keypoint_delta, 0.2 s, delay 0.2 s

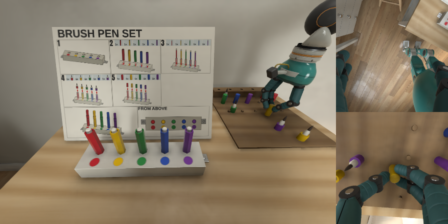R 352 229 340, 0 100 1, -18 -1 98, 6, tips 0 -11 145, 12 12 146, -12 13 146. L -410 -140 -46, 0 100 0, 91 -1 41, 126, tips 0 75 145, 12 -74 147, -12 -74 147. Base. Head -24 37. Camera 278, 0 60 80, 100 0 0

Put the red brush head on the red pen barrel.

R500505500499500506501500494t500505498i500496499m500496499 L500500500 B500500500
